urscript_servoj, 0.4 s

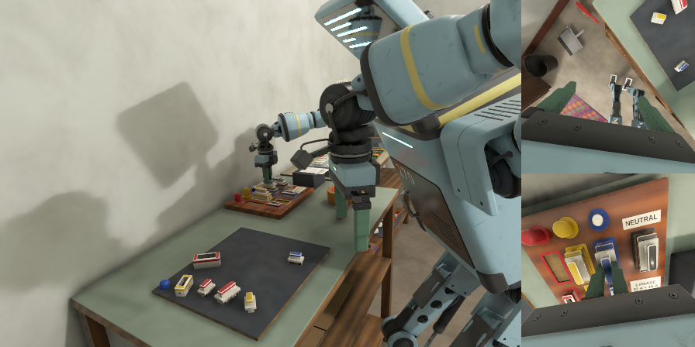R joints 106 77 -89 82 -91 82 -140, 468 -569 83, 0 0 -100, -57 -82 0, 14. L joints 7 133 32 133 126 -68 55, 345 259 267, 0 0 -100, 0 -100 0, 110. Torso joints 420. Base. Camera 488 774 539, 1 -95 -30, -100 2 -9
servoj([1.8437, 1.3411, -1.5512, 1.4395, -1.5883, 1.4259, -2.4381]) # right
rq_move(223) # right
servoj([0.1261, 2.3169, 0.5561, 2.3246, 2.1922, -1.1952, 0.9641]) # left
rq_move(0) # left
set_torso([0.420])
set_base([0.000, 0.000, 0.0000])

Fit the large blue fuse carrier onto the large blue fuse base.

servoj([1.8348, 1.3434, -1.5535, 1.4436, -1.5889, 1.4144, -2.4359]) # right
rq_move(255) # right
set_base([0.000, 0.000, -0.0002])
